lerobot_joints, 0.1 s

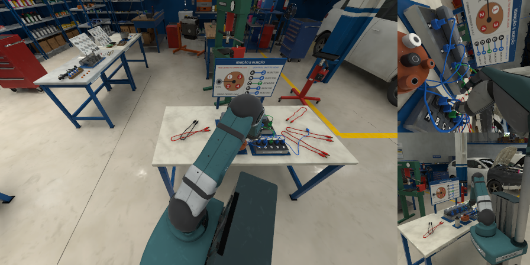R joints 104 45 102 -23 -40, -116 -643 934, -48 -30 -82, 29 -94 17, 13, tips 15 27 125, 15 67 126, 6 43 73. Torso joints 673. Base. Head -65 46. Camera -26 101 1626, 29 -62 -72, -90 -43 0
{"j1.pos": 104.4, "j2.pos": 45.0, "j3.pos": 101.7, "j4.pos": -23.0, "j5.pos": -40.5, "grip.pos": 13, "thumb_x.pos": 14.6, "thumb_y.pos": 27.2, "thumb_z.pos": 124.5, "index_x.pos": 15.1, "index_y.pos": 67.0, "index_z.pos": 125.7, "middle_x.pos": 6.2, "middle_y.pos": 43.1, "middle_z.pos": 73.5, "t1.pos": 673.3, "forward.pos": 0.0, "left.pos": 0.0, "turn_left.pos": 0.0, "pan.pos": -64.7, "tilt.pos": 46.4}

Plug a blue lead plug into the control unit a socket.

{"j1.pos": 104.3, "j2.pos": 43.7, "j3.pos": 102.0, "j4.pos": -21.8, "j5.pos": -40.5, "grip.pos": 13, "thumb_x.pos": 14.8, "thumb_y.pos": 27.2, "thumb_z.pos": 124.6, "index_x.pos": 15.0, "index_y.pos": 66.5, "index_z.pos": 125.8, "middle_x.pos": 5.8, "middle_y.pos": 43.6, "middle_z.pos": 73.7, "t1.pos": 673.2, "forward.pos": 0.0, "left.pos": 0.0, "turn_left.pos": 0.0, "pan.pos": -64.8, "tilt.pos": 46.4}
